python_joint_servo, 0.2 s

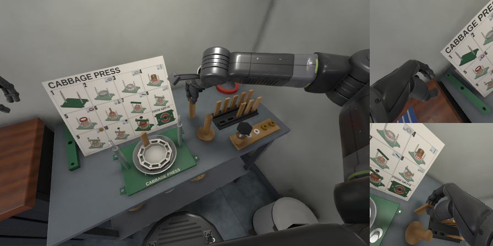R joints 97 40 -96 110 58 -71 70, 511 -112 175, 0 0 -100, 99 12 0, 4, tips 15 37 123, 24 56 125, 6 56 125, -10 42 56, -22 42 51. L joints 107 79 -92 99 79 -68 26, 491 449 257, 0 0 -100, -100 -7 0, 29, tips 15 -25 124, 23 -69 125, 6 -69 125, -10 -40 66, -21 -39 60. Torso joints 289. Base. Head -9 49. Camera 90 -11 574, 61 -11 -78, -16 -99 1
right.servo_j([1.699, 0.692, -1.670, 1.918, 1.018, -1.241, 1.217])
right.gripper.move(0.004)
right.move_thumb(0.015, 0.037, 0.123)
right.move_index(0.024, 0.056, 0.125)
right.move_middle(0.006, 0.056, 0.125)
right.move_ring(-0.010, 0.042, 0.056)
right.move_little(-0.022, 0.042, 0.051)
left.servo_j([1.874, 1.381, -1.607, 1.737, 1.377, -1.194, 0.460])
left.gripper.move(0.029)
left.move_thumb(0.015, -0.025, 0.124)
left.move_index(0.023, -0.069, 0.125)
left.move_middle(0.006, -0.069, 0.125)
left.move_ring(-0.010, -0.040, 0.066)
left.move_little(-0.021, -0.039, 0.060)
torso.move(0.289)
base.move(0.000, 0.000, 0.000)
head.move(-0.159, 0.855)

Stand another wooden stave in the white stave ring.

right.servo_j([1.692, 0.506, -1.657, 1.926, 0.981, -1.375, 1.419])
right.gripper.move(0.000)
right.move_thumb(0.017, 0.055, 0.117)
right.move_index(0.022, 0.048, 0.122)
right.move_middle(0.005, 0.048, 0.121)
right.move_little(-0.021, 0.041, 0.052)
left.servo_j([1.871, 1.381, -1.608, 1.736, 1.377, -1.191, 0.460])
